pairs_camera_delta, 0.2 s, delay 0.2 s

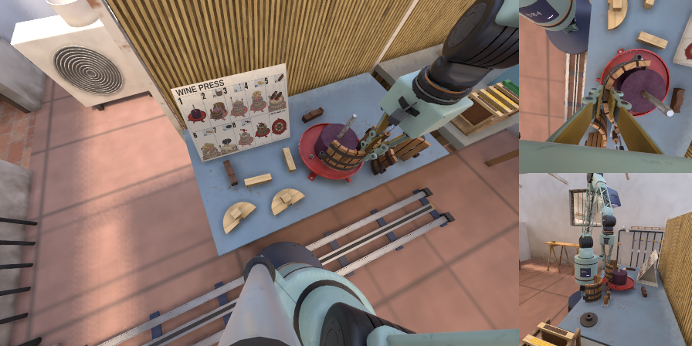R 354 -67 563, 0 42 91, -39 -83 39, 12. Base. Head 45 66. Camera 1443, 0 -41 -91

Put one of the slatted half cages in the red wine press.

position x=-1 y=+3 z=+8 rotation rx=+0.3 ry=+0.0 rz=+0.1 grip=-12 | base forward=+0 left=+0 turn_left=+0.0
